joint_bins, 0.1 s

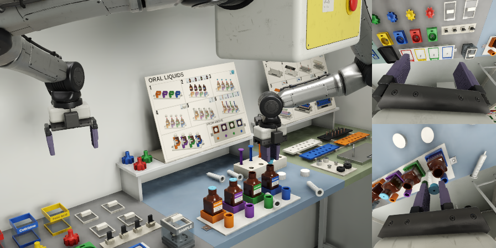R joints -20 47 -23 115 31 -75 62, 235 -339 994, 0 0 -100, -45 -89 0, 22. L joints 80 46 -110 105 74 -66 36, 472 231 1159, 0 0 -100, -47 -88 0, 94. Torso joints 677. Base. Camera -389 795 1486, 63 -73 -28, -77 -64 -5

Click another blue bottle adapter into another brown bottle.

137 122 119 127 124 123 119 1 128 128 128 128 128 128 128 255 128 128 128 128
